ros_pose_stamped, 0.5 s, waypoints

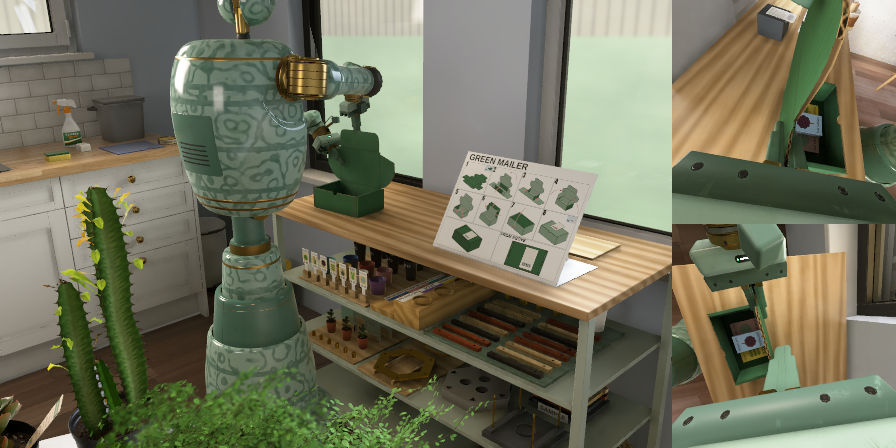R 575 54 267, 21 9 -97, 98 -4 21, 0. L 562 114 150, -3 -77 -64, -100 4 -1, 3. Base. Camera -1194 -1477 677, 69 65 -31, 67 -74 -4
right_pose: {position: {x: 0.5750, y: 0.0544, z: 0.2666}, orientation: {x: 0.713, y: 0.692, z: 0.108, w: 0.040}}
right_gripper: {position: 0.0000}
left_pose: {position: {x: 0.5615, y: 0.1137, z: 0.1500}, orientation: {x: 0.626, y: -0.654, z: 0.297, w: 0.304}}
left_gripper: {position: 0.0026}
base: {forward: 0.0000, left: 0.0000, turn_left: 0.000}

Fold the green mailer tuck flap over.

right_pose: {position: {x: 0.5257, y: 0.0557, z: 0.2488}, orientation: {x: 0.712, y: 0.692, z: 0.108, w: 0.040}}
right_gripper: {position: 0.0006}
left_pose: {position: {x: 0.5614, y: 0.1137, z: 0.1503}, orientation: {x: 0.627, y: -0.653, z: 0.298, w: 0.304}}
left_gripper: {position: 0.0000}
base: {forward: 0.0000, left: -0.0002, turn_left: 0.000}
